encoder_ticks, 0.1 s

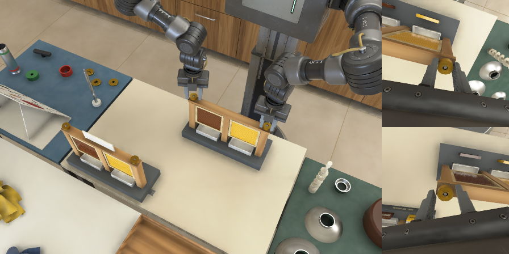R joints 93 19 -113 119 -69 -8 162, 418 -140 231, 0 0 -100, -43 90 0, 39. L joints 101 18 -126 124 -57 -9 -163, 400 160 231, 0 0 -100, -11 99 0, 28. Torso joints 909. Base. Camera 1134 301 1210, -49 -31 -82, -52 85 -1
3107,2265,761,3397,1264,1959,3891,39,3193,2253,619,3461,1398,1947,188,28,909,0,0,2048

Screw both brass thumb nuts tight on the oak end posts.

3107,2265,761,3397,1264,1960,3891,39,3193,2253,618,3460,1398,1947,188,39,909,0,0,2048
